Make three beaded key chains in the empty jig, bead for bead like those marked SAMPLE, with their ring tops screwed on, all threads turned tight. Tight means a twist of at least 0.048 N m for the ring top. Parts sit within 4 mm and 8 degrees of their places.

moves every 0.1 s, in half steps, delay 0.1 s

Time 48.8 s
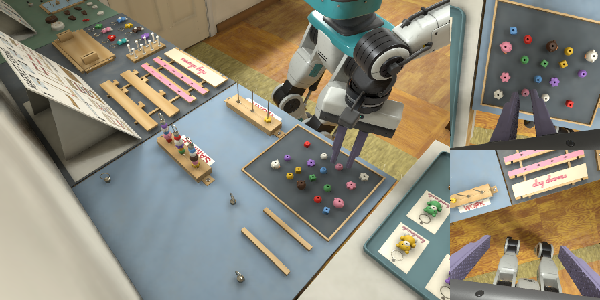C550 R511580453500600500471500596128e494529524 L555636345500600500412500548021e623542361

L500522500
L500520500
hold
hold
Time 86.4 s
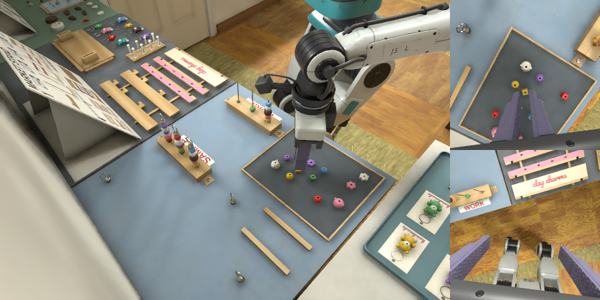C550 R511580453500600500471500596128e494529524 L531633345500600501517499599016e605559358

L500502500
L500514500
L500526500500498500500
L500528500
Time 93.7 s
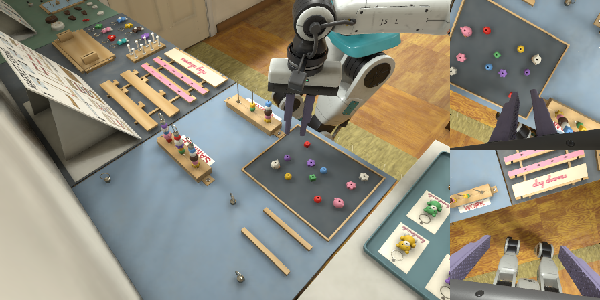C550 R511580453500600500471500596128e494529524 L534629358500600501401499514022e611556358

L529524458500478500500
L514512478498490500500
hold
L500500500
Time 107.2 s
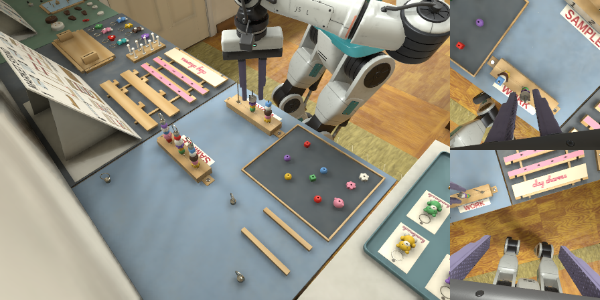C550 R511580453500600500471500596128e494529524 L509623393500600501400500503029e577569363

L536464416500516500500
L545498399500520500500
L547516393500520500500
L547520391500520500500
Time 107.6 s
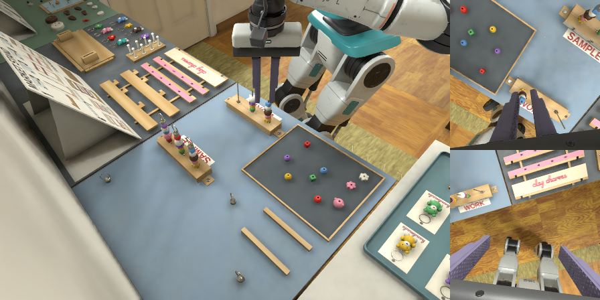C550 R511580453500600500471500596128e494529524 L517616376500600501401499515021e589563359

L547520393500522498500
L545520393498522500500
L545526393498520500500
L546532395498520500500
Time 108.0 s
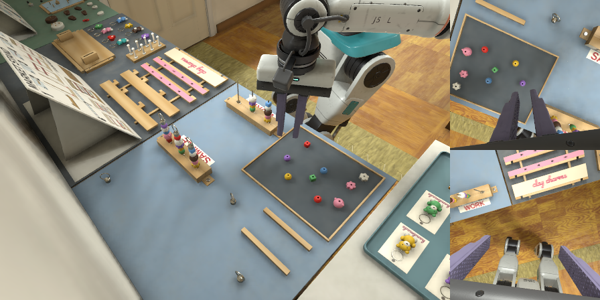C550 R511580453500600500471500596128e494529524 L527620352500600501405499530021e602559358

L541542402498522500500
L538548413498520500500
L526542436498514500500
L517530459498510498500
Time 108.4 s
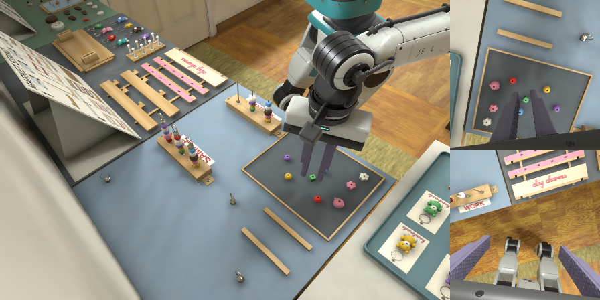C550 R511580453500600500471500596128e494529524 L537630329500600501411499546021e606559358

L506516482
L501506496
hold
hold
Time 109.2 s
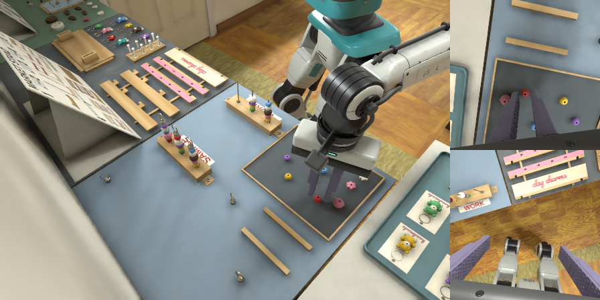C550 R511580453500600500471500596128e494529524 L538637325500600500413500548021e605561358

L500520500e500498500
L500518500e496498499
L500510500
hold
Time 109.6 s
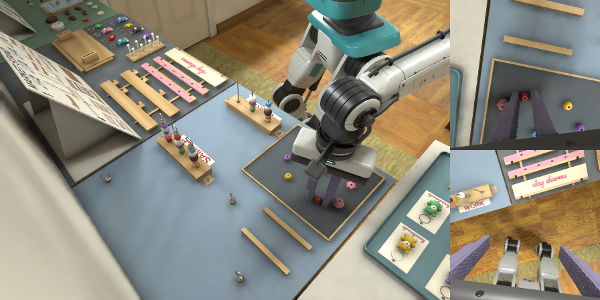C550 R511580453500600500471500596128e494529524 L538641325499600500412499548021e605560358

hold
L500500500500500500489
hold
hold
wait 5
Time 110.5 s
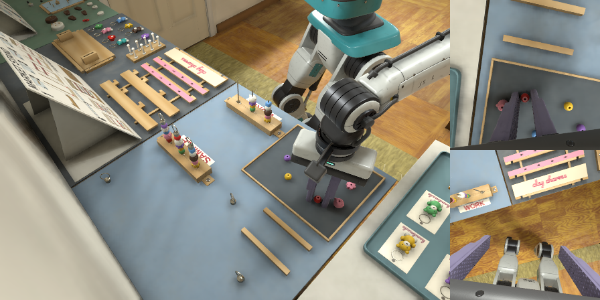C550 R511580453500600500471500596128e494529524 L538641326499600501413499548021e605560358

hold
hold
L497482505500500500495
L491464516
L481450541
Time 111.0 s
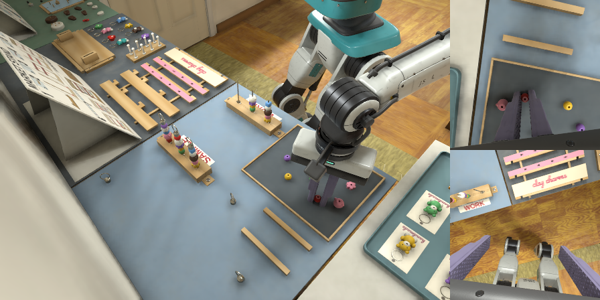C550 R511580453500600500471500596128e494529524 L538640326499600501413499548014e605560358

L469446569
L462450587
L458456594
L456458596
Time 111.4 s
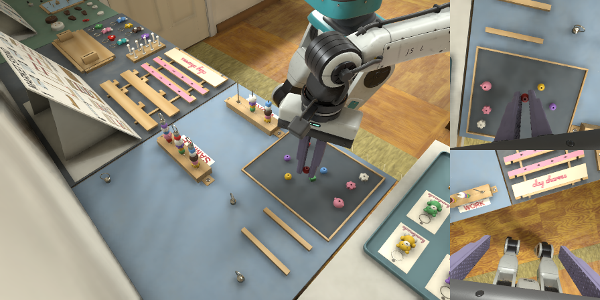C550 R511580453500600500471500596128e494529524 L531628342499600500412500548014e604559358

L457458598
L457458598
L456458596e443508503
L457464598
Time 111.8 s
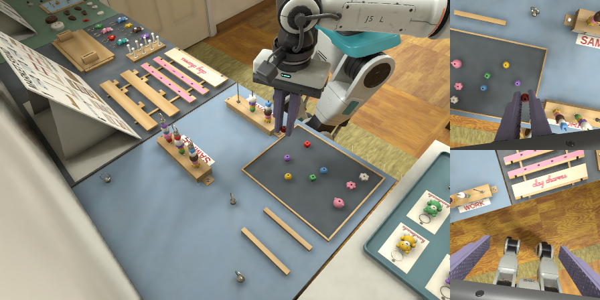C550 R511580453500600500471500596128e494529524 L521618364499600500412499548014e595561358

L455472599500500500500
L456486596
L461502589
L471510568
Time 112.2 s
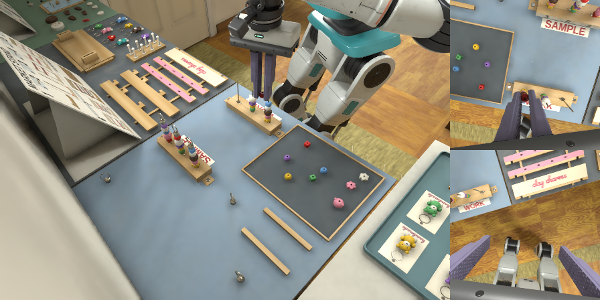C550 R511580453500600500471500596128e494529524 L513613382500600499412500548014e583564360

L479512544
L490508521
hold
hold
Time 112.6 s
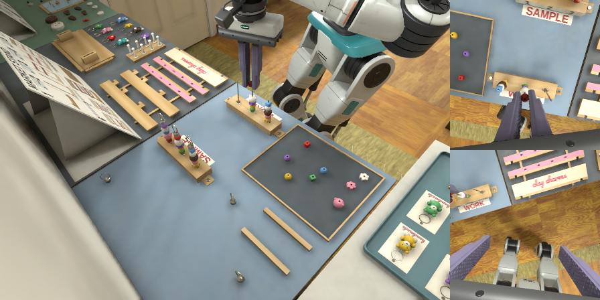C550 R511580453500600500471500596128e494529524 L508615393500600500412500548014e575567363

hold
L503510503502500500500
L505518505
L505518505
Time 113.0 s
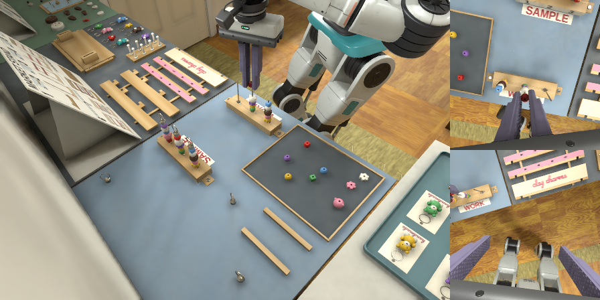C550 R511580453500600500471500596128e494529524 L509616394500600500412499548014e575567363

L502514502
L500512500
L500510500
hold
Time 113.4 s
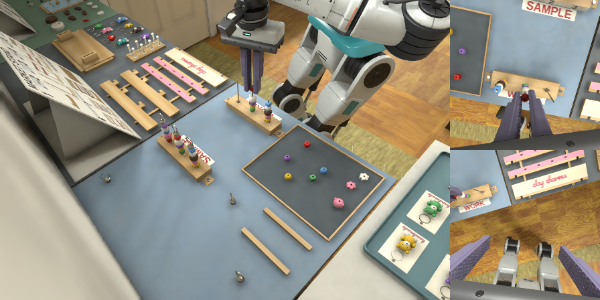C550 R511580453500600500471500596128e494529524 L509619394500600501412499548014e576568363

hold
hold
L500510500
L500518502
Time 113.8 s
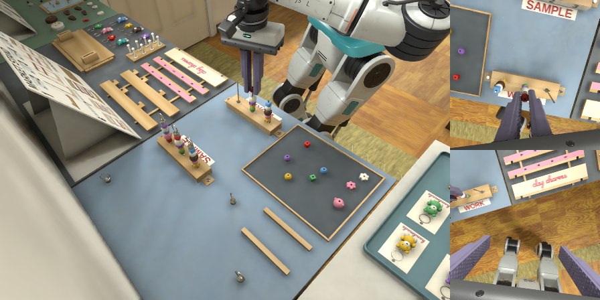C550 R511580453500600500471500596128e494529524 L509620394499600501412499548014e576568363

L500518500
L498514500500500500511
hold
hold
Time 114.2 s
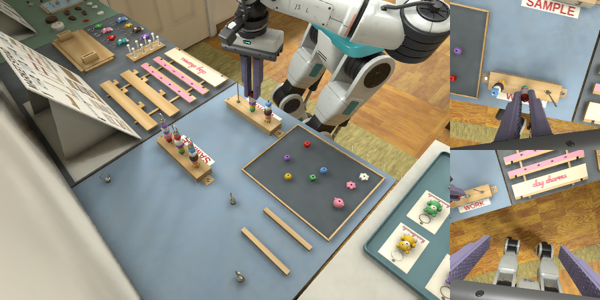C550 R511580453500600500471500596128e494529524 L509624394500600501412499548014e577570363

hold
hold
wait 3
L502482498
L506464492
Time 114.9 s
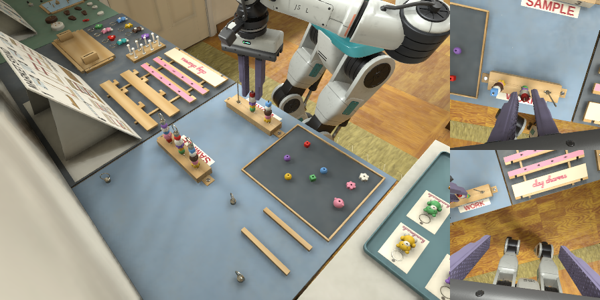C550 R511580453500600500471500596128e494529524 L509623394500600501412499548025e577569363

L529456473500506500500
L552460451500514500493
L567484435500520500500
L574512428500522498500
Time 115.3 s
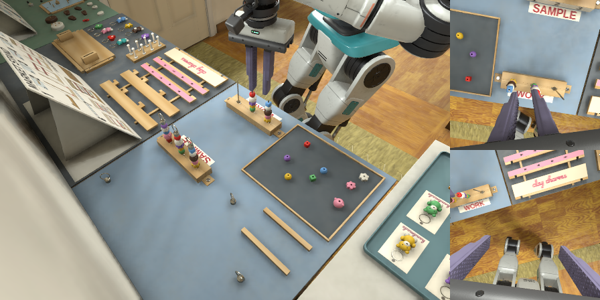C550 R511580453500600500471500596128e494529524 L515615388499600501415499553025e584565360

L574534428500522498500
L571546432500522500500
L564556440500522500500
L554560449500520498500
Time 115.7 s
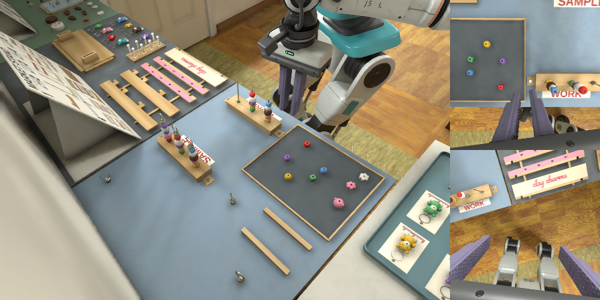C550 R511580453500600500471500596128e494530524 L531621373500600501425499566018e605558358

L537552463498514498500
L523536476498508500500
L512516489
L503504497500502500500
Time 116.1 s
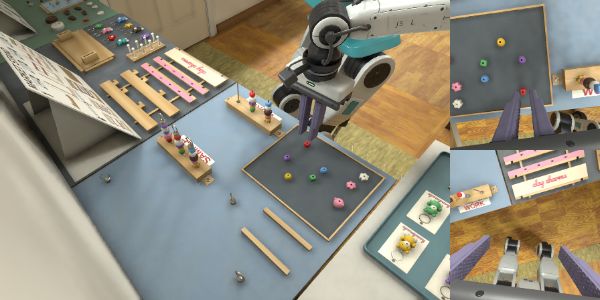C550 R511580453500600500471500596128e494529524 L540633364500600500433500575018e615554359

hold
hold
L498514500500502500500
L500526500500504500500
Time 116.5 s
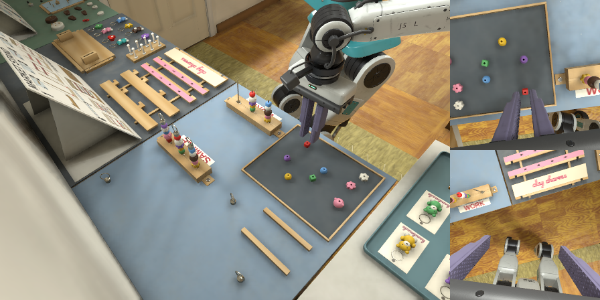C550 R511580453500600500471500596128e494529524 L540633364500600500434500575018e615554359

L500530500500504500500
L500524500
L500520500
L500518500
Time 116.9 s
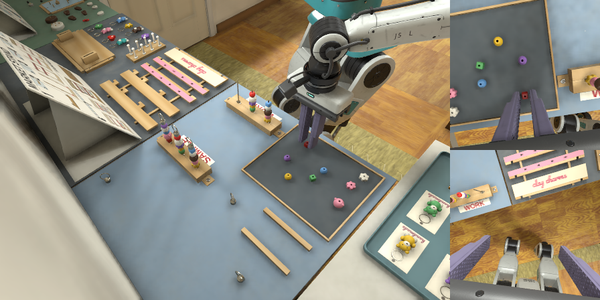C550 R511580453500600500471500596128e494529524 L540639364500600500436500577018e614555359

L500512500
hold
hold
L500500500500500500491
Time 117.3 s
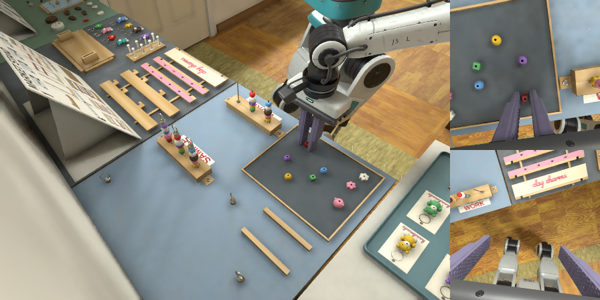C550 R511580453500600500471500596128e494529524 L540641364500600500436500577018e613556359

hold
hold
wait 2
L500498500500500500497
hold
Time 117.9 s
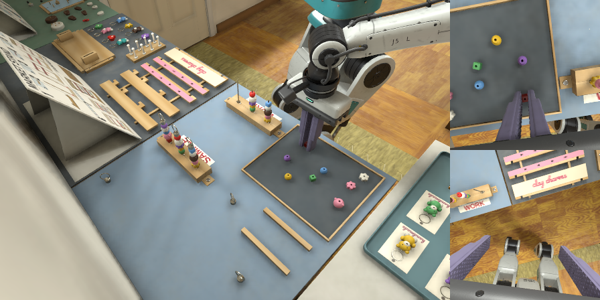C550 R511580453500600500471500596128e494529524 L540641364500600500436500577011e613556359

L500500500500500500496
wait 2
L498480500
L497456503
L485430514
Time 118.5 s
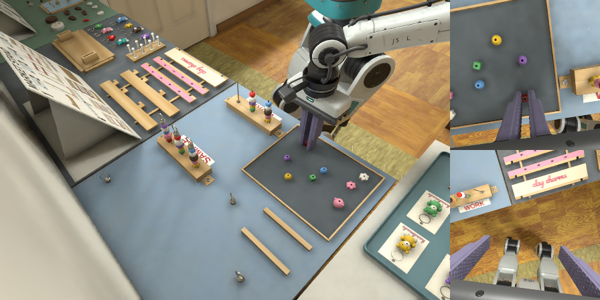C550 R511580453500600500471500596128e494529524 L540640364500600500436500577011e613555359

L470416529
L450424549500498498500e447522494
L433442565500496498500e415530495
L422454573500496500500e400534500
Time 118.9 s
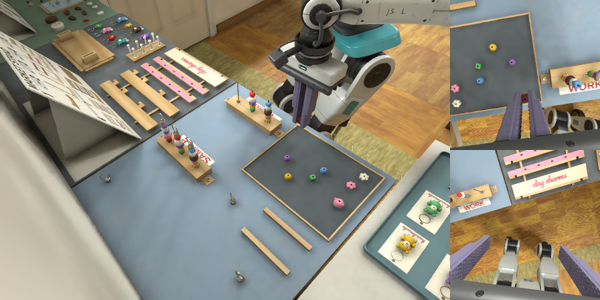C550 R511580453500600500471500596128e494529524 L532622372500600500435500576011e603558358

L421462578500496500500e390538511
L421468578500496500500e388530520
L419476578500496500500e387520528
L421490578500496500500e400502529
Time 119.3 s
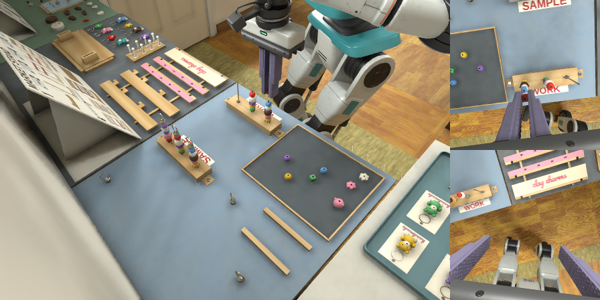C550 R511580453500600500471500596128e494529524 L517614387500600500433501574011e584564360

L426504570500496502500e413498532
L444510552e439506528
L465512535e465506518
L483508516
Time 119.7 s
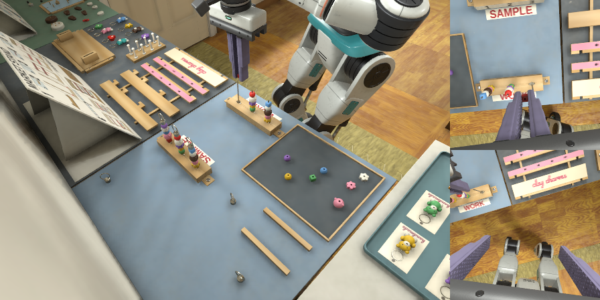C550 R511580453500600500471500596128e494529524 L501614402501600500431501572011e565565367

hold
L500502500
hold
L500502500500498500500
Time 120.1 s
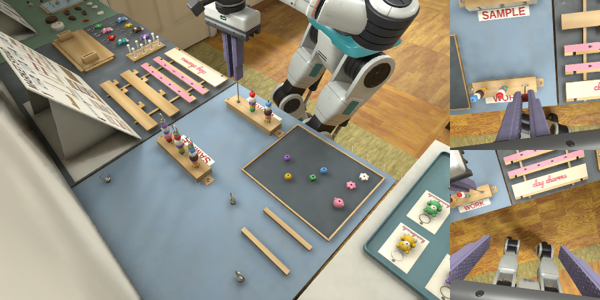C550 R511580453500600500471500596128e494529524 L499615404500600500431500572011e563565368

L503508503
L507516505
L507518503502500500500
L504514501
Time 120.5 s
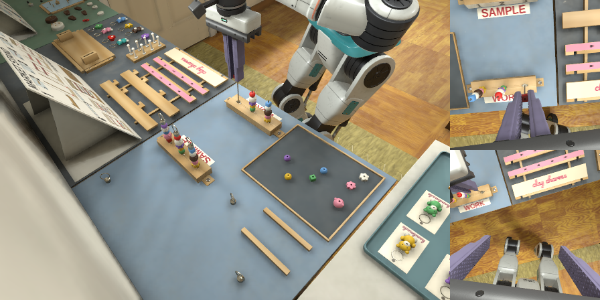C550 R511580453500600500471500596128e494529524 L500617404500600500430500572011e563566368

L500512502
L500510500
L500506500
hold
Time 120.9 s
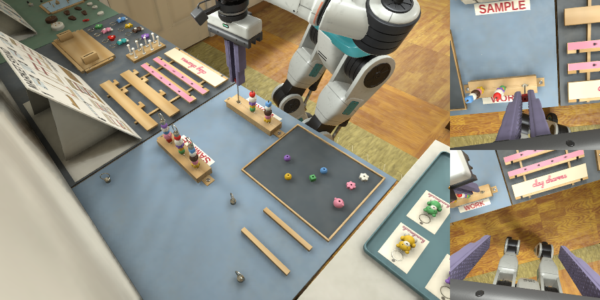C550 R511580453500600500471500596128e494529524 L500620405500600501430500572011e564567368

hold
L500514500
L500530500
L500542500
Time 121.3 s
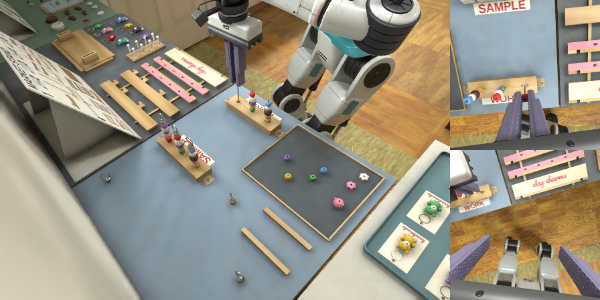C550 R511580453500600500471500596128e494529524 L500621405500600501430500572011e564568368

L500550500
L500550500
L500544500
L500532500
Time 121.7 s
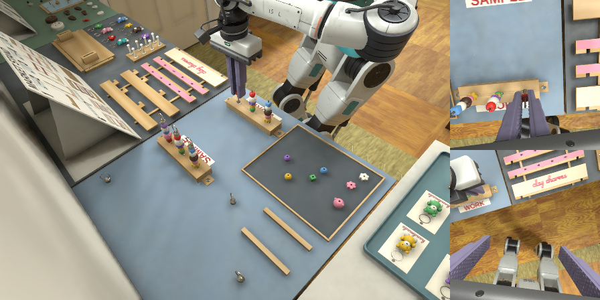C550 R511580453500600500471500596128e494529524 L500633405501600501430500572011e566573369

L500518500500500500511
L500508500
hold
hold
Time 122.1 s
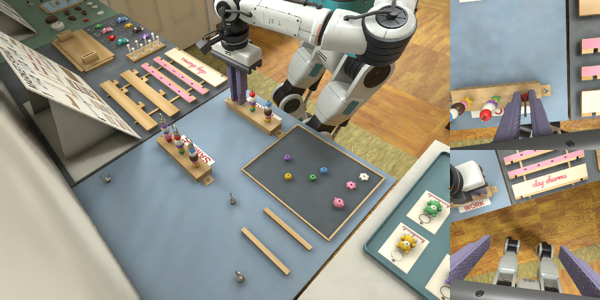C550 R511580453500600500471500596128e494529524 L500636405501600501430500572022e566574369

L500500500
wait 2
L500476500
L500448500
L500418500
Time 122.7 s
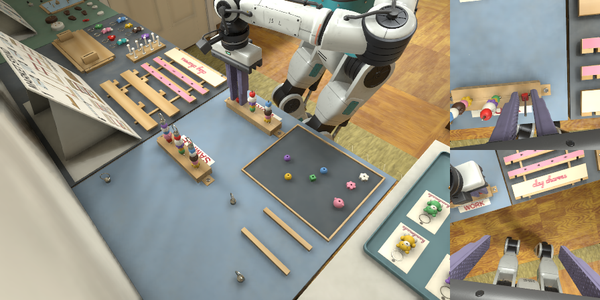C550 R511580453500600500471500596128e494529524 L500634405500600501430500572022e566573369

L505398493
L523406464
L540434431500502500507e548454468
L553478408500504500500e579462461
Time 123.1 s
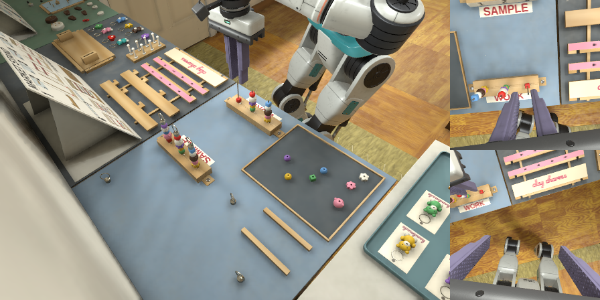C550 R511580453500600500471500596128e494529524 L502615401500600501430500572022e567566366

L559514398500504498500
L562532395500504498500
L560534396500506500500
L563532397
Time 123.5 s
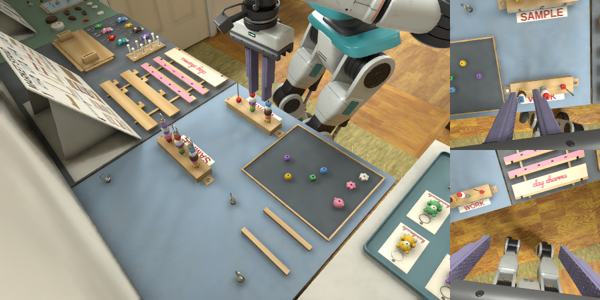C550 R511580453500600500471500596128e494530524 L516616377500600501433500574029e591560358

L562532395498504500500
L560532396498506500500
L560532396
L560532396500504498500
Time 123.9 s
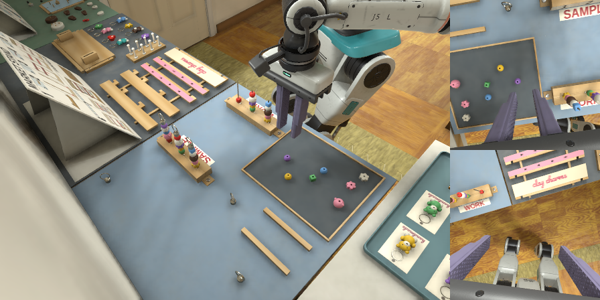C550 R511580453500600500471500596128e494530524 L528622357500600501436499577029e604557358

L560532396498504500500
L559532400498504500500
L556530405498504500500
L543524427498504500500
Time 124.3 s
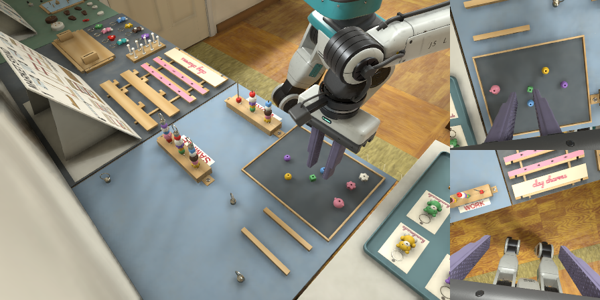C550 R511580453500600500471500596128e494530524 L543630331500600501438499579029e613554358

L530514452
L515506476
hold
hold
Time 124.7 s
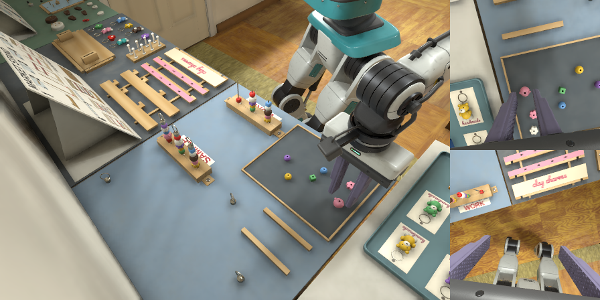C550 R511580453500600500471500596128e494530524 L549633322500600500439500580029e613554359

hold
hold
hold
L498514500500502500500
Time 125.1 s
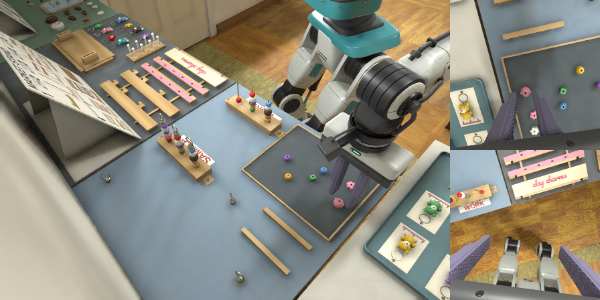C550 R511580453500600500471500596128e494530524 L549633322500600500439500580029e613554359

L498528500500504500500
L500530502
L500524500
L502520500
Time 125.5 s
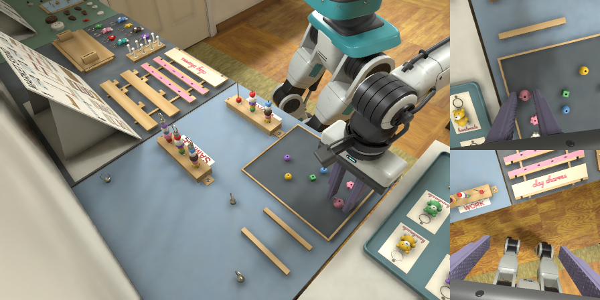C550 R511580453500600500471500596128e494530524 L548639322500600500441500581029e612555358

L502518500
L500512500
hold
hold
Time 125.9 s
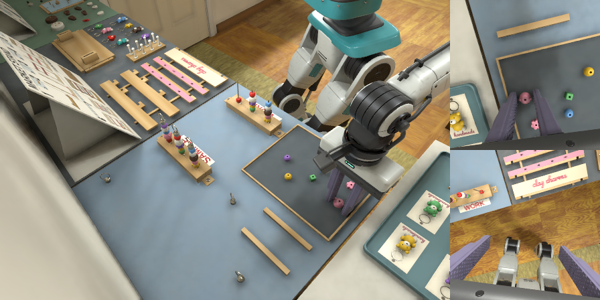C550 R511580453500600500471500596128e494530524 L548641322500600500441500581029e612556358

L500500500500502500489
hold
hold
hold
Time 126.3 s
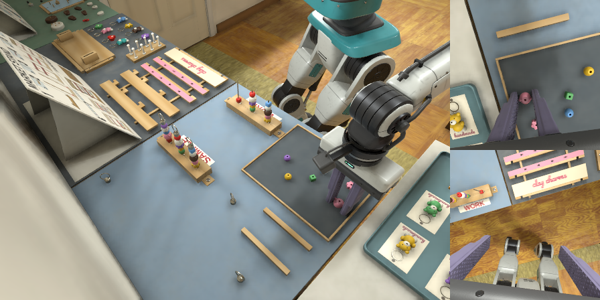C550 R511580453500600500471500596128e494530524 L548641322500600500442500581023e612556358

hold
hold
L497478503500500500495
L492454512
L480442537500498498500
